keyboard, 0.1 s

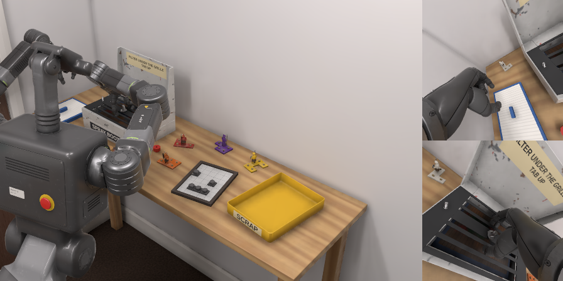R -325 995 1768, 0 100 0, 66 0 75, 53, tips 15 12 124, 23 80 125, 6 81 125, -10 40 60, -21 40 55. L -561 934 1910, 0 100 0, -52 0 -86, 23, tips 15 -20 124, 15 -73 125, 7 -43 74, -10 -40 66, -21 -39 59. Base. Camera 1087, 0 54 84, 100 -1 0

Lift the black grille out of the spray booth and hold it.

R> d1 r2 s1 x14
